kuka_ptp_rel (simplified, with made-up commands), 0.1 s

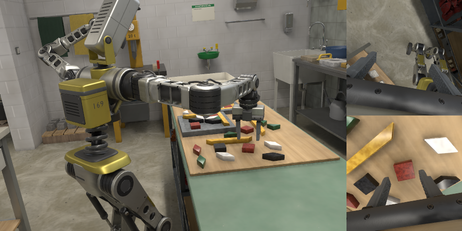R joints 91 104 -93 110 -91 88 -13, 286 -505 930, 0 0 -100, 33 -94 0, 60. L joints 169 72 -129 115 -55 115 -137, 281 339 1179, 0 0 -100, 0 -100 0, 110. Torso joints 400. Base. Camera -665 -974 1368, 71 63 -31, 64 -76 -8

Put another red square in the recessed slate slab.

R: PTP_REL {A1 -0.85, A2 -0.13, A3 -1.07, A4 -0.15, A5 -0.44, A6 -1.85, A7 0.00}
L: PTP_REL {A1 -0.02, A2 -0.05, A3 0.00, A4 -0.01, A5 0.02, A6 -0.03, A7 0.01}
